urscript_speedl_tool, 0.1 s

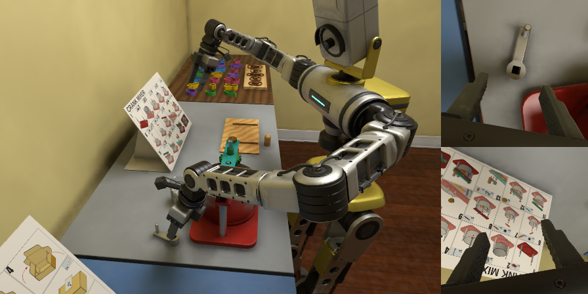R -95 403 1142, -37 93 -10, 53 12 -84, 64. L -114 625 618, -32 93 16, 45 0 89, 64. Base. Camera 705, 0 52 86, 100 0 0

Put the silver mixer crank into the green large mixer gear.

speedl(in_tool([0.000, 0.000, 0.000, 0.00, 0.00, 0.00]), a=5) # right
rq_move(107) # right
speedl(in_tool([-0.001, 0.010, 0.024, 0.00, 0.00, 0.00]), a=5) # left
rq_move(144) # left
set_base([0.000, 0.000, 0.00])
